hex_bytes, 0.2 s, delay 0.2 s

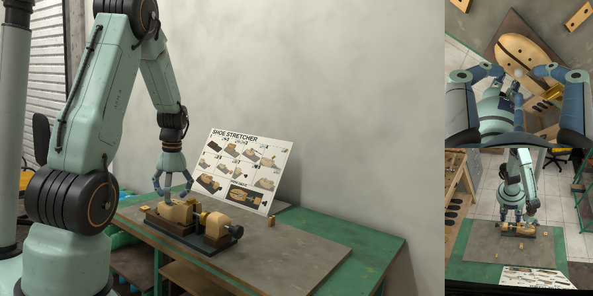R -141 352 940, 0 100 1, 86 0 -51, 60, tips 0 -36 138, 31 18 139, -37 21 139. Base. Camera 465, 1 20 98, 100 -5 0

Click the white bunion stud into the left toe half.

75C82C62387F9FB7FE92D8007EC80A800800800800800800800800800
